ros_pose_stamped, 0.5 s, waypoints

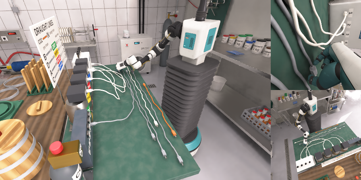R 343 -577 815, -19 -67 -72, 96 -28 0, 16, tips 15 25 124, 15 68 125, 7 44 74, -10 40 66, -21 39 60. Base. Camera 987 562 1444, -50 -66 -56, -80 60 -1
pose: {position: {x: 0.3433, y: -0.5771, z: 0.8146}, orientation: {x: 0.740, y: 0.557, z: -0.301, w: 0.226}}
gripper: {position: 0.0155}
thumb: {thumb_x: 0.0147, thumb_y: 0.0254, thumb_z: 0.1241}
index: {index_x: 0.0154, index_y: 0.0682, index_z: 0.1254}
middle: {middle_x: 0.0066, middle_y: 0.0437, middle_z: 0.0739}
ring: {ring_x: -0.0098, ring_y: 0.0403, ring_z: 0.0659}
little: {little_x: -0.0210, little_y: 0.0387, little_z: 0.0599}
base: {forward: 0.0000, left: 0.0000, turn_left: 0.000}

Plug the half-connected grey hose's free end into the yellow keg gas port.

pose: {position: {x: 0.3433, y: -0.5769, z: 0.8137}, orientation: {x: 0.740, y: 0.557, z: -0.301, w: 0.227}}
gripper: {position: 0.0083}
thumb: {thumb_x: 0.0157, thumb_y: 0.0294, thumb_z: 0.1240}
index: {index_x: 0.0154, index_y: 0.0622, index_z: 0.1254}
middle: {middle_x: 0.0065, middle_y: 0.0439, middle_z: 0.0732}
ring: {ring_x: -0.0099, ring_y: 0.0404, ring_z: 0.0654}
little: {little_x: -0.0208, little_y: 0.0386, little_z: 0.0599}
base: {forward: 0.0000, left: -0.0001, turn_left: 0.000}
